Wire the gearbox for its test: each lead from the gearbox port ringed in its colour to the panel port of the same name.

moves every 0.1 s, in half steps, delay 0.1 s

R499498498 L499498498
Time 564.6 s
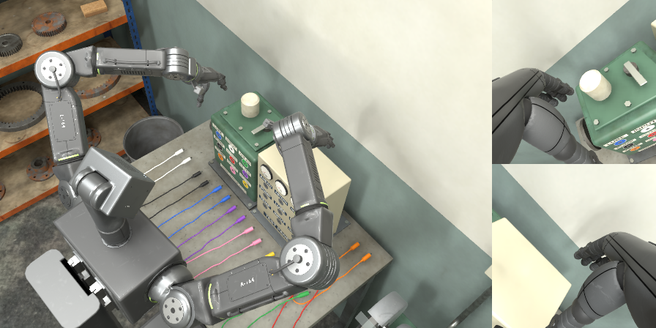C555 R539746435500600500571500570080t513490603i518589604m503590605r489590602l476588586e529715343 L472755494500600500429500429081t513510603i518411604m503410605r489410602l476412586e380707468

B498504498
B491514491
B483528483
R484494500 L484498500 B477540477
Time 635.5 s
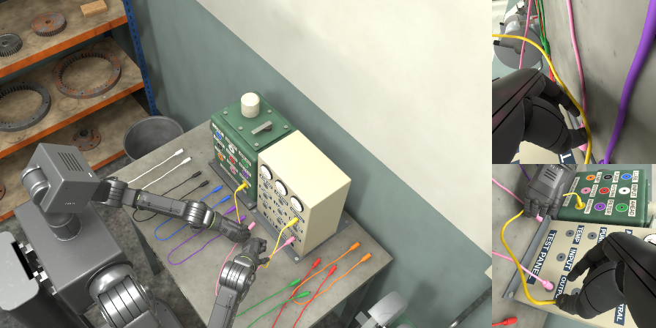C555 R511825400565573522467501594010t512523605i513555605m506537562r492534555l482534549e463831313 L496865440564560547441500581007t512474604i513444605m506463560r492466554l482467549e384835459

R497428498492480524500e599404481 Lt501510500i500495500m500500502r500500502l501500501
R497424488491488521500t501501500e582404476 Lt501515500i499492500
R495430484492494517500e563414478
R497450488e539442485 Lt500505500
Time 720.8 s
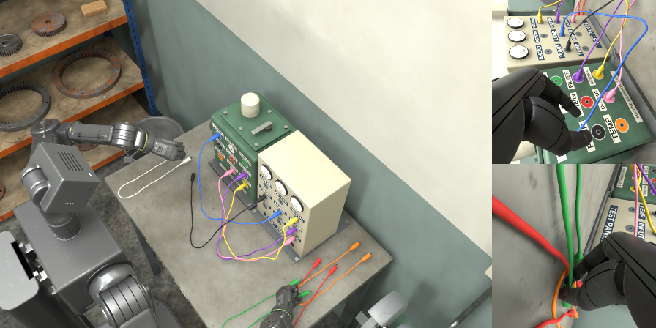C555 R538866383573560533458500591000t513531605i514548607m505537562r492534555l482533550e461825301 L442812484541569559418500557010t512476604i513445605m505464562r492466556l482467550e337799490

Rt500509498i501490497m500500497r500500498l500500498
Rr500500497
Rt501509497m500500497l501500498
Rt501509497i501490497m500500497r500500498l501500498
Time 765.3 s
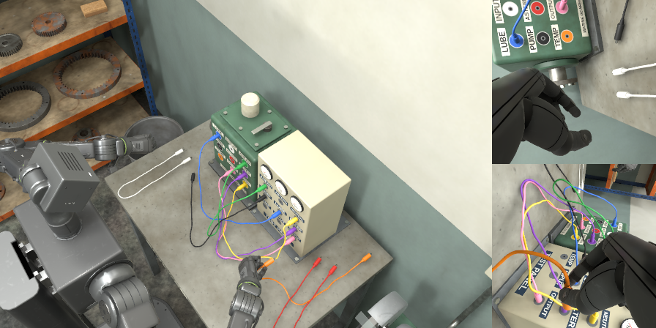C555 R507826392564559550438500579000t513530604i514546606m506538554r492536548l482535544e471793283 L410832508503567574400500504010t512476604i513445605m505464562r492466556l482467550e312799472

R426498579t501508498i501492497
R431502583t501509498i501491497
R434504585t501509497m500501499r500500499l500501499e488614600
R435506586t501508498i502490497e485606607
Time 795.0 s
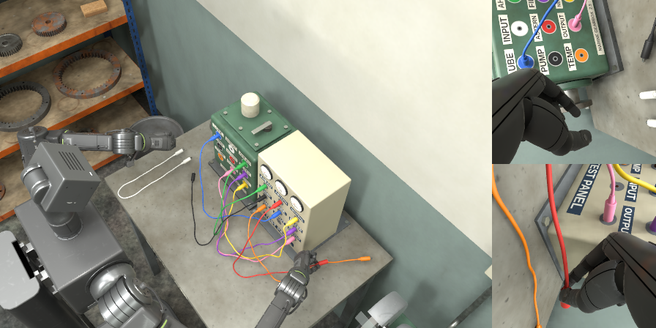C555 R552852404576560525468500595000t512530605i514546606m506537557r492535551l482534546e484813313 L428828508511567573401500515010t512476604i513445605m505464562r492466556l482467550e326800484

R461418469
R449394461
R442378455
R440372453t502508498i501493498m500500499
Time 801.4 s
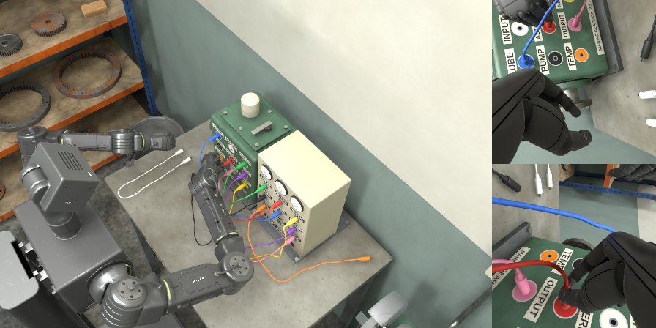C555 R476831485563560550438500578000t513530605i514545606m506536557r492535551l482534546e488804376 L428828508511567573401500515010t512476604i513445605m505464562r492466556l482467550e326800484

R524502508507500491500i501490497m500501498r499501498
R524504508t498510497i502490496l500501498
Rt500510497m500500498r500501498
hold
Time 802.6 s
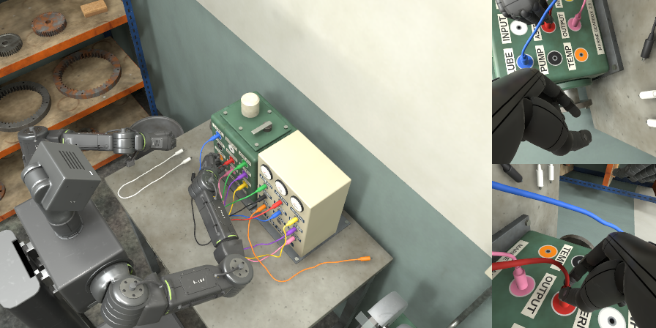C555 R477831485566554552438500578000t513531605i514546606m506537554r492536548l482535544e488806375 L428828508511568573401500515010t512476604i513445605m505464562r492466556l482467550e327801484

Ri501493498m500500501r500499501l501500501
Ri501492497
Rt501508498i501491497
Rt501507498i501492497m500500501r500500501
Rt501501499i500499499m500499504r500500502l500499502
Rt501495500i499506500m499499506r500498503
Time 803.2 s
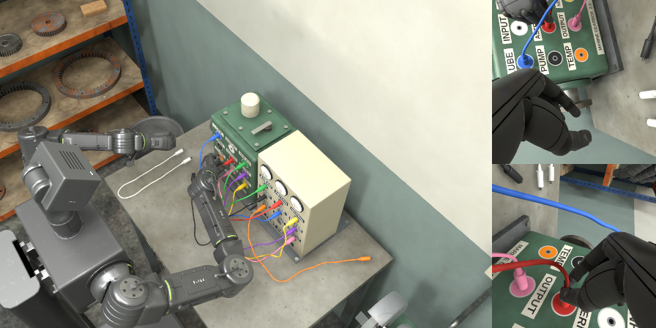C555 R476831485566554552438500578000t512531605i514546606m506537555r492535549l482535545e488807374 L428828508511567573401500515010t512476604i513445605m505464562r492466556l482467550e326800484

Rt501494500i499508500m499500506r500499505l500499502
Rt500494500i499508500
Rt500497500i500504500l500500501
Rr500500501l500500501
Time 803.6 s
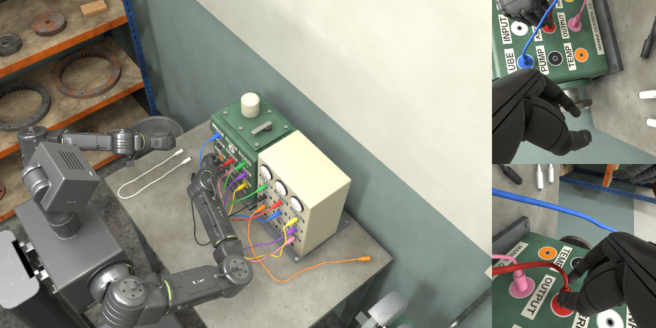C555 R476831485566554552438500578007t513525605i513553606m505537562r492534554l482533547e488807374 L428828508511567573401500515010t512476604i513445605m505464562r492466556l482467550e326800484

Rl500500501
Rl500500501
Rl500499502
Rl500500501
Rl500500501
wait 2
R482486484 L480502500
R466470469 L458504502e458454492
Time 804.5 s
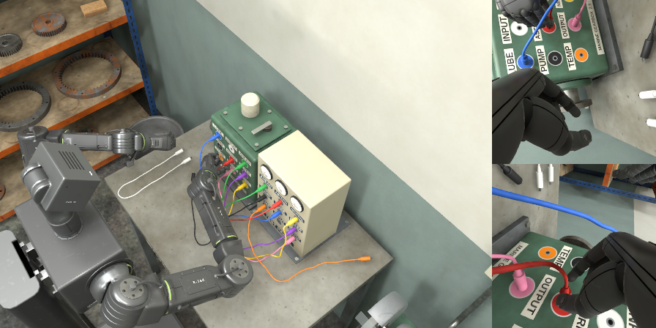C555 R476831485566554552438500578009t513524605i513554606m505537562r492534555l482533550e488807374 L428828508511567573401500515010t512476604i513445605m505464562r492466556l482467550e326800484

R449448455500502500500 L432506506500504500500e431454469
R439432448500504500500 L415508505500506500500e416472442
R455422434500508500500e516482492 L411510507e418490426
R482420422499514502500e524476478 L420508509502504501500e430494430
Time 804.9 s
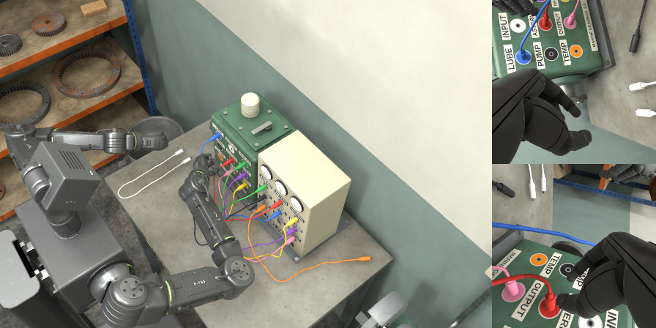C555 R469824479566554552438500578009t513524605i513554606m505537562r492534555l482533550e488806373 L419829509513568572401500517010t512476604i513445605m505464562r492466556l482467550e317795480

R522438406499516502500e535478449 L444504507e454494452
R557464395499518502500e540486417 Le477496474
R580486385499518502500e541490392 L488500499
R589496382499518502500e537488377
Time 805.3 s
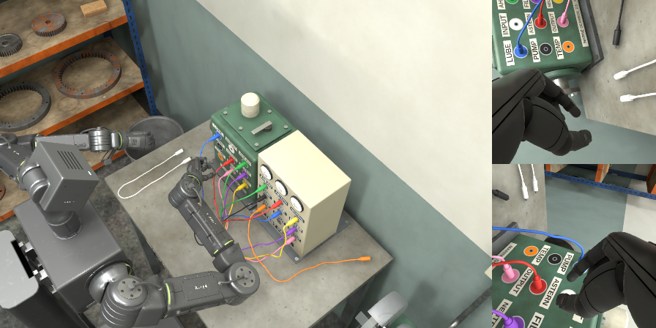C555 R469814466569555547444500583009t513524605i513554606m505537562r492534555l482533550e493803366 L409831510514568572402500519010t512476604i513445605m505464562r492466556l482467550e308794471

R591498380499518502500e531482369
R591498380499518502500
R591498380499518502500
R592500382499518502500
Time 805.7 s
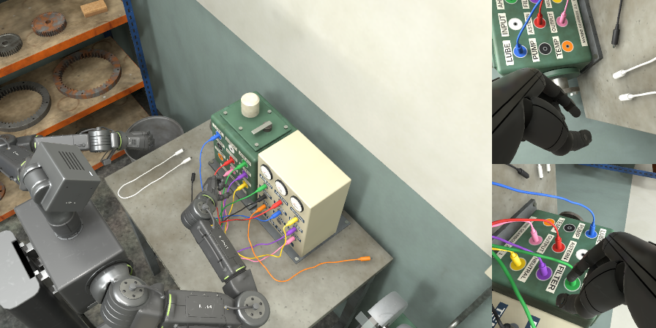C555 R484813446573556540452500588009t513524605i513554606m505537562r492534555l482533550e499801345 L409831510514567573402500519010t512476604i513445605m505464562r492466556l482467550e307794470

R593500380498518503500
R592498382499518502500
R591500380499518502500
R589498382499516502500
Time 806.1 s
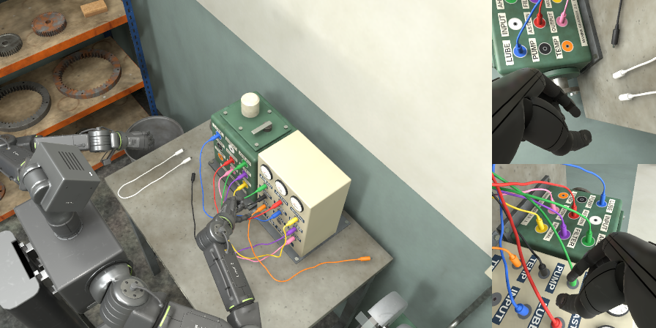C555 R499813427575557532461499592009t513524605i513554606m505537562r492534555l482533550e498795322 L409831510514567573402500519010t512476604i513445605m505464562r492466556l482467550e307794470

R589498382499516502500
R589498382499518502500
R591498383499518502500
R591500383499518502500
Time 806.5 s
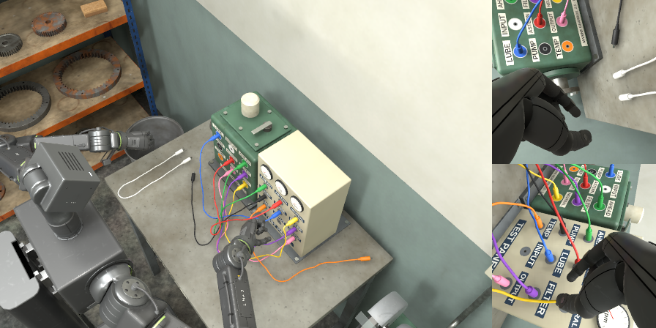C555 R514813408577558525469499595009t513524605i513554606m505537562r492534555l482533550e492784301 L409831510514567573402500519010t512476604i513445605m505464562r492466556l482467550e307794470

R596506390499516502500
R603514400499516502500
R608532432499514502500
R613554469499512502500
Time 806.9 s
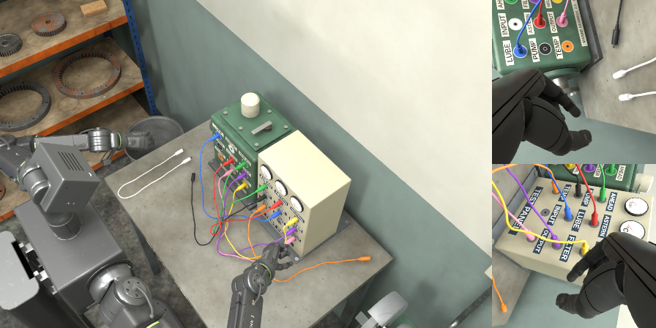C555 R529814389579559518478500598009t513524605i513554606m505537562r492534555l482533550e484773288 L409830510514567573402500519010t512476604i513445605m505464562r492466556l482467550e308794470

R609572509
R603584540e549566571
R595590561e554570590
R590590570
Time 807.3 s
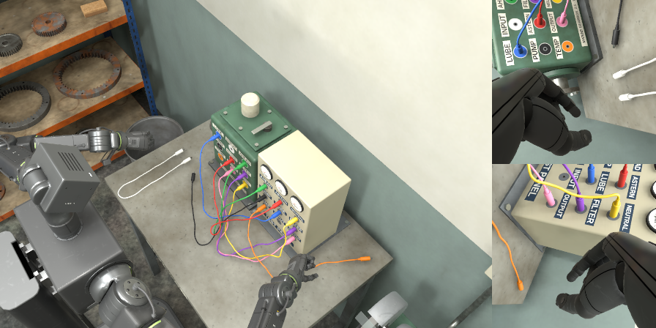C555 R548825387579560514483500599009t513524605i513554606m505537562r492534555l482533550e487779294 L409830510514567573402500519010t512476604i513445605m505464562r492466556l482467550e308794470

R587590573
R586590575
R581592565
R574592555500500500500
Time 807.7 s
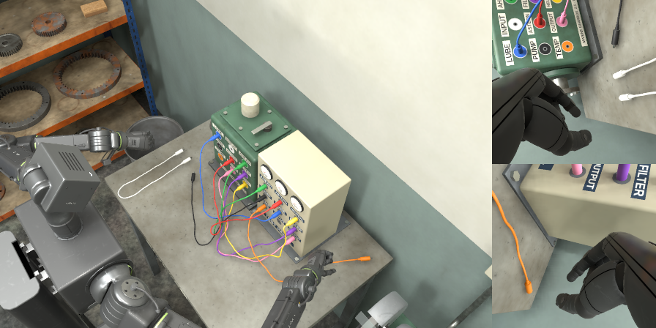C555 R563840398579560513484500599009t513524605i513554606m505537562r492534555l482533550e496789310 L409830510514567573402500519010t512476604i513445605m505464562r492466556l482467550e307794470

R562584538
R552570525
R537542511
hold
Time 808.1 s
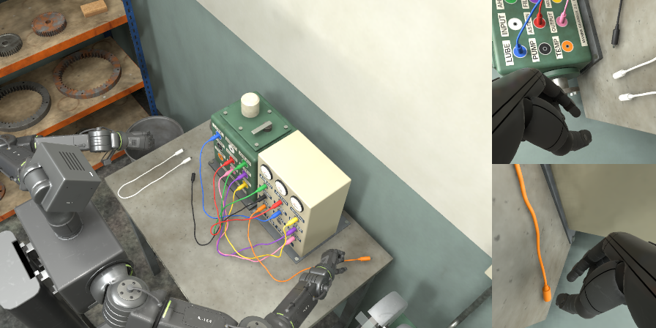C555 R574855405578561513484499599009t513524605i513554606m505537562r492534555l482533550e501790329 L409831510514567573402499519010t512476604i513445605m505464562r492466556l482467550e307794470

R507504501500500497500
hold
hold
hold
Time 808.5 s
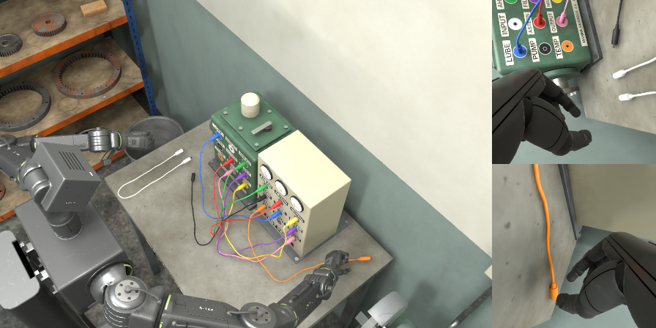C555 R577857406579560513484499599009t513524605i513554606m505537562r492534555l482533550e503789334 L409831510514567573402500519010t512476604i513445605m505464562r492466556l482467550e307794470

B503500500
B512500500
B524500500
B533500500
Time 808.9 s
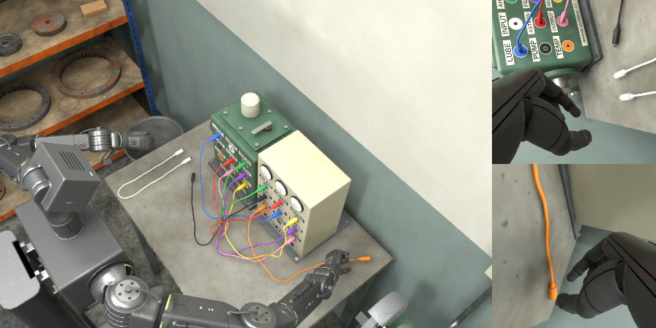C555 R578857406579560513484499599009t513524605i513554606m505537562r492534555l482533550e504789336 L409830511514567573402500519010t512476604i513445605m505464562r492466556l482467550e309794472

B534500500
B525500500
B511499500
hold
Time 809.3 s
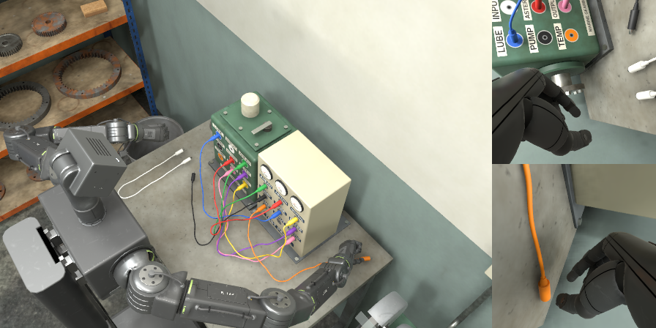C555 R590859416579560513484500599009t513524605i513554606m505537562r492534555l482533550e514789344 L422831521513568572402499519010t512476604i513445605m505464562r492466556l482467550e319794480

hold
hold
hold
hold
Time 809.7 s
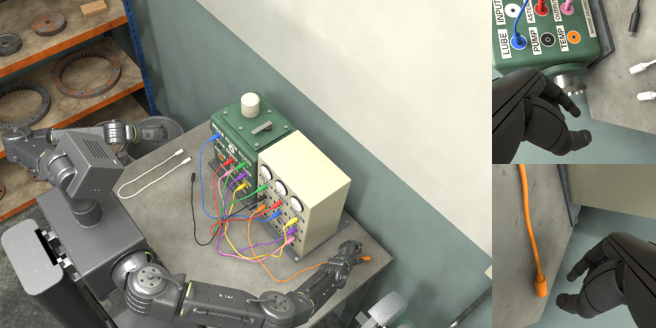C555 R589857414579559514484499599009t513524605i513554606m505537562r492534555l482533550e515789343 L420830518514567573402500519010t512476604i513445605m505464562r492466556l482467550e319794479

hold
hold
hold
hold
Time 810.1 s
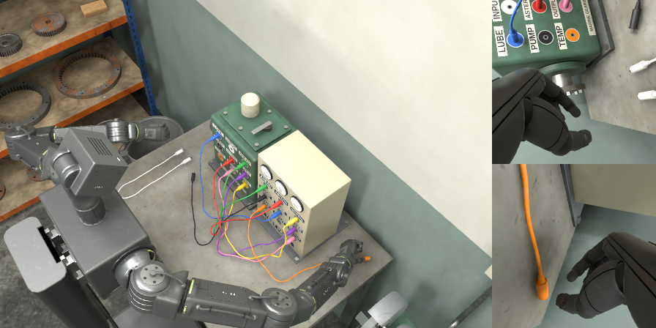C555 R590858415579560513484500599009t513524605i513554606m505537562r492534555l482533550e515789343 L421831520514567573402499519010t512476604i513445605m505464562r492466556l482467550e320794479

hold
R500502500
R500516500
R498530499
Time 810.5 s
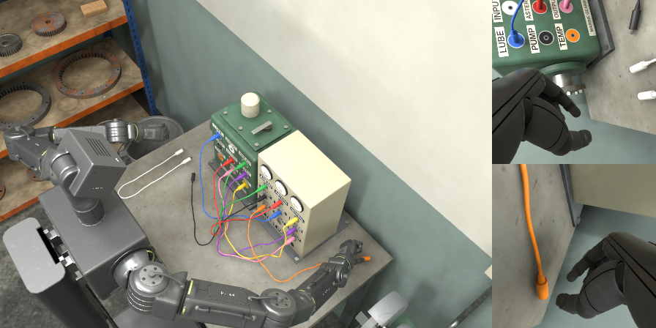C555 R590858415579560513484500599009t513524605i513554606m505537562r492534555l482533550e515789343 L421831519514567573402499519010t512476604i513445605m505464562r492466556l482467550e320794479

R498542499
R498542499
R499532502
R498518499
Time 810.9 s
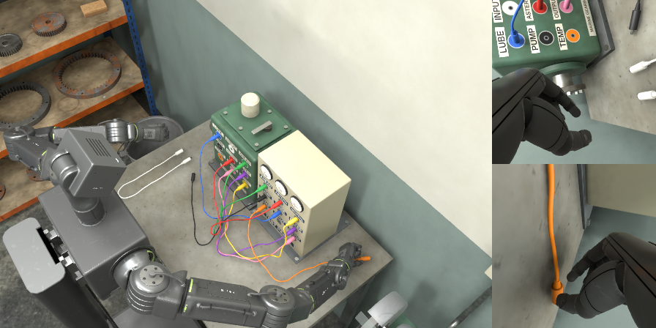C555 R590863415579560514483500599009t513524605i513554606m505537562r492534555l482533550e514792347 L421831519514567573402500519010t512476604i513445605m505464562r492466556l482467550e320794479

hold
hold
hold
R498500499499500502500t500503500i500496500
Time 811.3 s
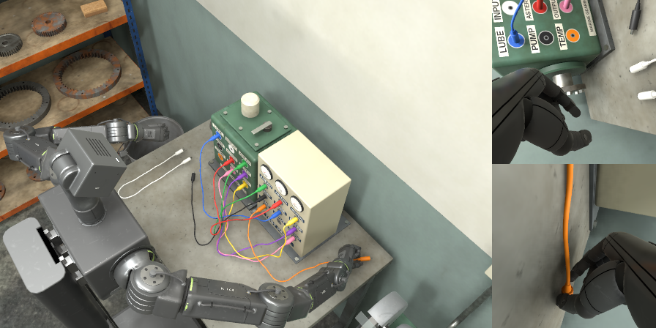C555 R590866415579560513484500599009t513524605i513554606m505537562r492534555l482533550e514794349 L421831519514567573402500519010t512476604i513445605m505464562r492466556l482467550e320794479

Rt500505500i500494500
Rt500505500i500493500
Rt500505500i501493500
Rt500502499i501494499
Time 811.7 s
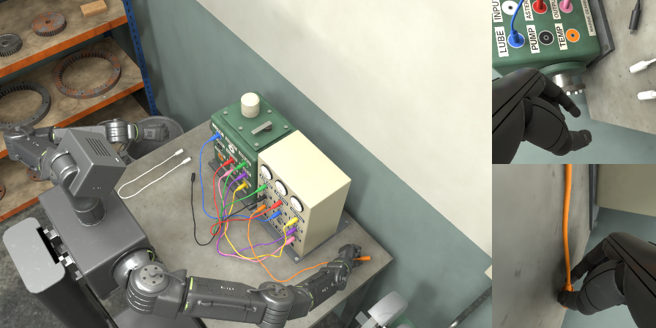C555 R590866415579560513483500599003t513528605i513550606m505537562r492534555l482533550e514794350 L421831519514567573402500519010t512476604i513445605m505464562r492466556l482467550e320794479

Rt500506498i501491497
Rt501510497i502488496m500500497r500500498l501500498
hold
R497498498r500500497
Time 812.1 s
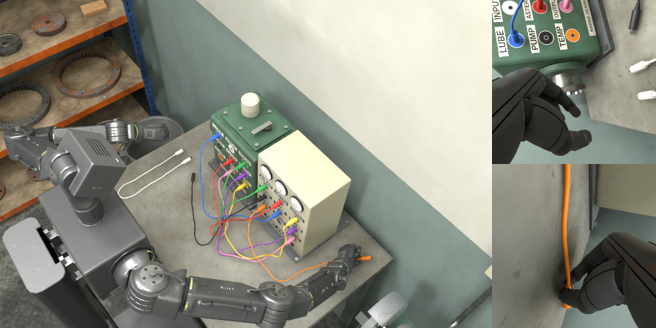C555 R590866415579560513483500599000t513531604i513546606m505537561r492534554l482533549e514793350 L421831519514567573402500519010t512476604i513445605m505464562r492466556l482467550e320794479

R497484498m500500497l500500498
R492468497r500500498
R480448497t500506498i501493497m501500497r500500498l500500498
R465436496t500505499i501494498
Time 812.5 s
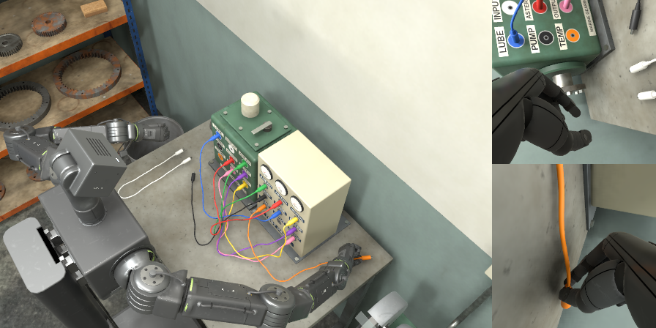C555 R589863415578561513484500599000t513531604i514546606m505537557r492534551l482533546e514793348 L421831519514567573402499519010t512476604i513445605m505464562r492466556l482467550e320794479

R461436495m500500499r499501499l500501499
R465440493
R478458493t501506498i501493498
R488476496501500498500t501507498i501492498
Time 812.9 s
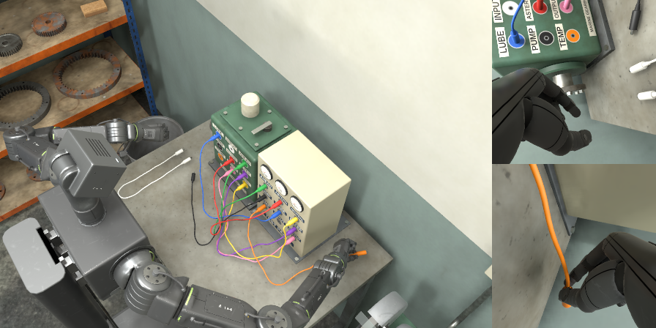C555 R583854414578561513484500599000t512530605i514546606m505537556r491534550l482534545e512795335 L421830519514567573402500519010t512476604i513445605m505464562r492466556l482467550e320794479

Rt501508498i502491497r500501499
Rt500507498i501492497m500500499
Rt500506499i501493498
Rm500500501r500500501
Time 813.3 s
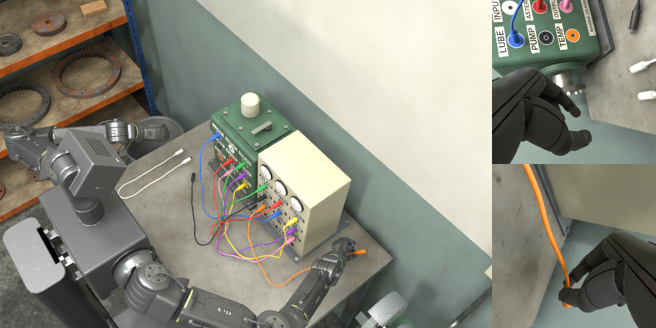C555 R583852414579560513484500599000t512530605i514546606m505537556r491535549l482534545e511795332 L421831519514567573402499519010t512476604i513445605m505464562r492466556l482467550e320794479

B496500500
Rl500500501 B484500500
Rt501508498i501492498 B470500500
B463500500
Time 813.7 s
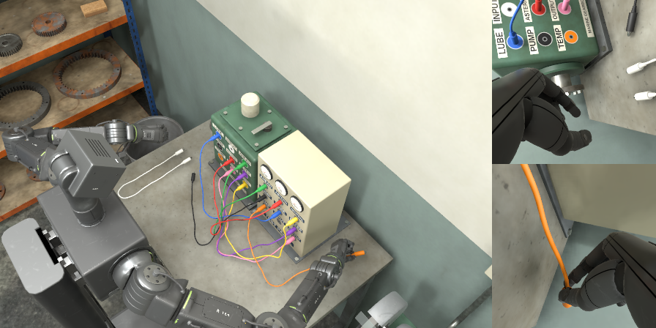C555 R581853412578561513484500599000t512530605i514546606m505537557r492535550l482534546e509795330 L419831518513568572402499519010t512476604i513445605m505464562r492466556l482467550e317794478

B468500500
B482500500
hold
hold
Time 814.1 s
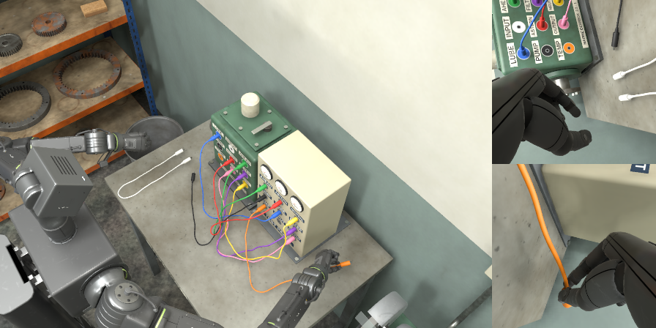C555 R568851403579560514484499599000t512529606i514545606m505537557r492535550l482534546e498795323 L407829508514567573402500519010t512476604i513445605m505464562r492466556l482467550e307794470

hold
hold
hold
hold
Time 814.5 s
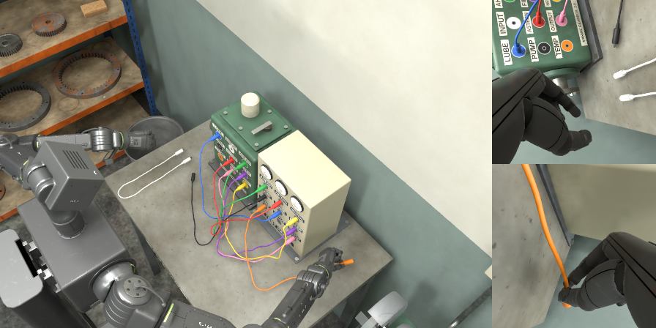C555 R571853405579561513484500599000t512529606i514545606m505537557r492535551l482534546e499795323 L410831511513567573402499519010t512476604i513445605m505464562r492466556l482467550e308794470

hold
hold
hold
hold
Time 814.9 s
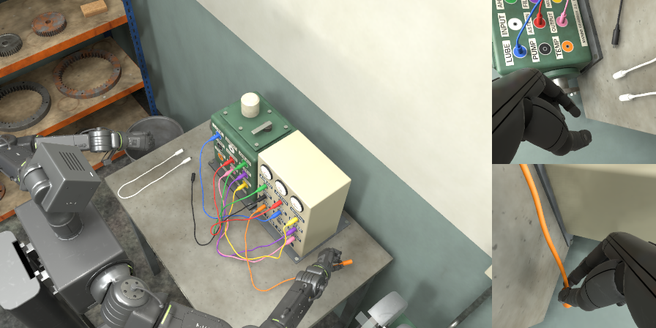C555 R571852405579560513484500599000t512529606i514545606m505537557r492535551l482534546e499795323 L409831510513567573402499519010t512476604i513445605m505464562r492466556l482467550e308794470

hold
hold
hold
hold
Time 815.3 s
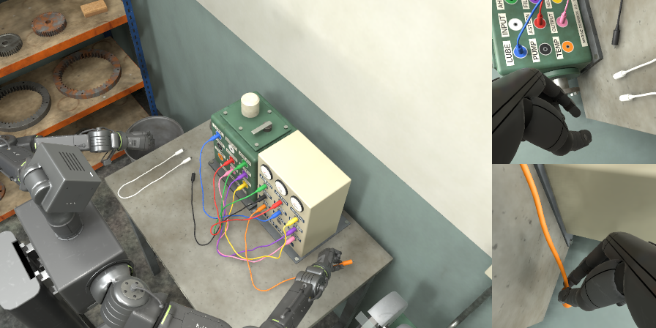C555 R571852405579560513484500599000t512529606i514545606m505537557r492535551l482534546e499795323 L409830510514567573402500519010t512476604i513445605m505464562r492466556l482467550e308794470

hold
Re493518499
Re488528499
Re482536496
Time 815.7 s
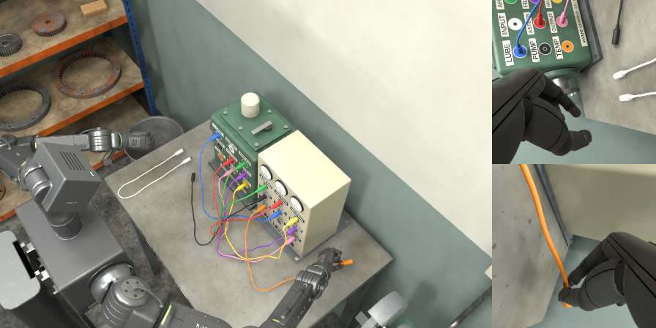C555 R571852405579560513484500599000t512529606i514545606m505537557r492535551l482534546e499796323 L409831510514567573402500519010t512476604i513445605m505464562r492466556l482467550e308794470

R497498498e483538499
R483492486500494500500e483524479
R466482476501488498500e486500456
R445470460501480498500e488472430
